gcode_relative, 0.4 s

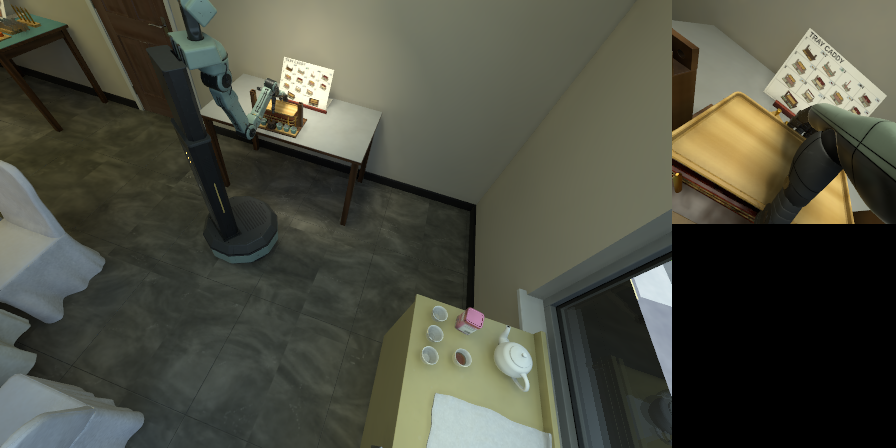R 564 293 111, 2 4 -100, 81 59 3, 115, tips 19 -23 142, 28 135 143, 5 134 145, -16 135 140. Base. Camera -365 -1428 1303, 43 42 -80, 79 -60 10

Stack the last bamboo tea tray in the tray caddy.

G91 G1 X0.6 Y0.4 Z-19.1
M100 (ring) 0.0 1.4 -0.7
